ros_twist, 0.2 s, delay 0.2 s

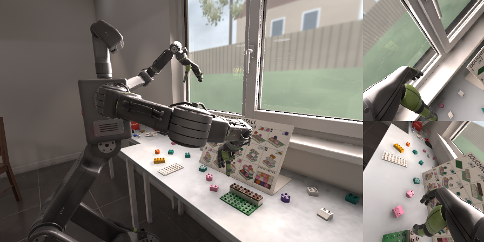R 458 -257 851, 0 -1 -100, 22 97 -1, 58, tips 15 6 124, 24 78 125, 6 81 125, -10 40 66, -21 39 59. L 542 235 1216, 0 0 -100, -100 0 0, 96, tips 15 12 123, 21 -106 124, 4 -106 125, -13 -107 122, -28 -104 102. Base. Camera 31 -883 1234, 35 91 -22, 93 -36 -3

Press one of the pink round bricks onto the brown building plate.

right_twist: {linear: {x: -0.046, y: 0.142, z: -0.086}, angular: {x: 0.03, y: 0.00, z: 0.36}}
right_gripper: {position: 0.045}
right_thumb: {thumb_x: 0.000, thumb_y: 0.019, thumb_z: 0.000}
right_index: {index_x: 0.000, index_y: -0.006, index_z: 0.000}
right_middle: {middle_x: 0.000, middle_y: -0.016, middle_z: -0.001}
right_ring: {ring_x: 0.000, ring_y: 0.000, ring_z: 0.000}
right_little: {little_x: 0.000, little_y: 0.000, little_z: 0.000}
left_twist: {linear: {x: 0.000, y: 0.002, z: 0.000}, angular: {x: 0.00, y: 0.00, z: 0.00}}
left_gripper: {position: 0.096}
left_thumb: {thumb_x: 0.000, thumb_y: 0.000, thumb_z: 0.000}
left_index: {index_x: 0.000, index_y: 0.000, index_z: 0.000}
left_middle: {middle_x: 0.000, middle_y: 0.000, middle_z: 0.000}
left_ring: {ring_x: 0.000, ring_y: 0.000, ring_z: 0.000}
left_little: {little_x: 0.000, little_y: 0.000, little_z: 0.000}
cmd_vel: {linear: {x: 0.000, y: 0.000}, angular: {z: 0.00}}
